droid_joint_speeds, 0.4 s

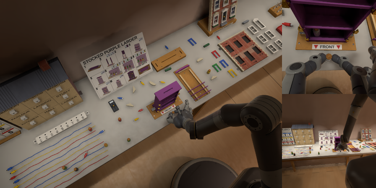R joints 17 44 15 129 40 -40 72, 607 -73 65, 58 -20 -79, -25 -97 6, 12, tips 0 -19 176, 30 105 171, 0 16 178, -30 106 171. Torso joints 842. Base. Camera 464 342 1300, 28 -26 -92, -68 -74 0

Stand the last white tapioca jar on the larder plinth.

[0.00, 0.10, 0.00, -0.03, -0.02, -0.08, 0.05, 1.00, 0.000, 0.000, 0.000, 0.000, 0.000, 0.000, 0.000, 0.000, 0.000, 0.000, 0.000, 0.000, 0.000, 0.000, 0.000, 0.000]
